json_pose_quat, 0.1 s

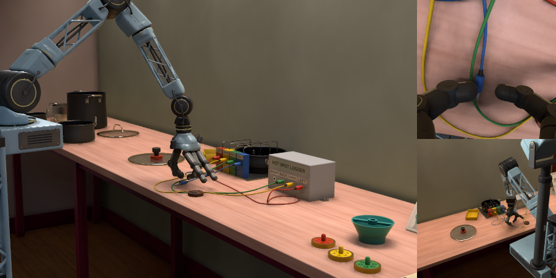R 656 -141 28, 1 -5 -100, 15 -99 5, 22, tips 0 -24 158, 30 122 160, 0 21 160, -30 125 157. Camera -658 -1929 559, 61 77 -17, 78 -62 0
{"arm": {"position": [0.656, -0.141, 0.028], "rotation": [0.026, 0.997, 0.077, 0.002], "gripper": 0.022, "thumb": [0.000, -0.024, 0.158], "index": [0.030, 0.122, 0.160], "middle": [0.000, 0.021, 0.160], "ring": [-0.030, 0.125, 0.157]}}

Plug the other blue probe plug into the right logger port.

{"arm": {"position": [0.658, -0.142, 0.017], "rotation": [0.028, 0.996, 0.079, 0.004], "index": [0.030, 0.125, 0.156], "middle": [0.000, 0.022, 0.160]}}
